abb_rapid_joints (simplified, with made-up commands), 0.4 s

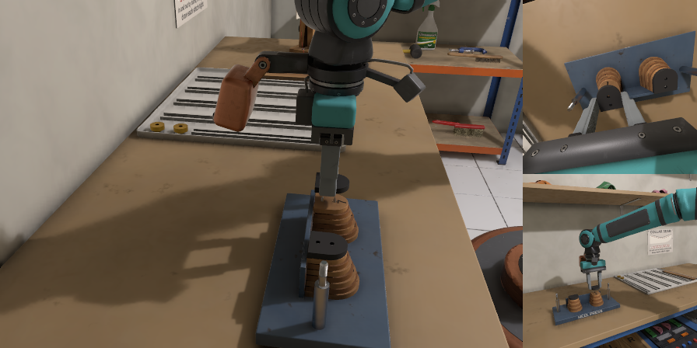R joints -37 8 96 0 76 35, 602 402 905, 0 0 -100, -3 100 0, 40. Camera 589 958 1213, 16 -86 -48, -98 -19 1
MoveAbsJ [-36.6,8.1,96.0,-0.1,76.0,35.0], v10, fine, tool0;
g_MoveTo 40.0;

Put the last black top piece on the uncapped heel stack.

MoveAbsJ [-36.6,8.4,96.9,0.1,74.7,35.0], v30, fine, tool0;
g_MoveTo 33.9;
